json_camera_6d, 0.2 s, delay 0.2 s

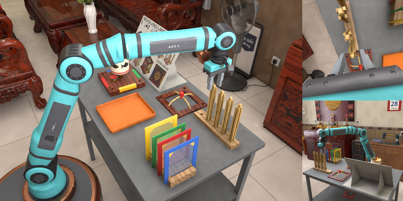R 269 -65 1171, 0 78 63, -86 33 -40, 42. Base. Camera 918, -1 -78 -63
{"arm": {"position": [0.269, -0.065, 1.171], "rotation": [0.514, 0.536, -0.670, -0.858, 0.326, -0.398], "gripper": 0.042}, "base": [0.000, 0.000, 0.000]}

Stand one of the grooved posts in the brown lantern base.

{"arm": {"position": [0.269, -0.037, 1.194], "rotation": [0.514, 0.536, -0.669, -0.858, 0.326, -0.398], "gripper": 0.042}, "base": [0.000, 0.000, 0.000]}
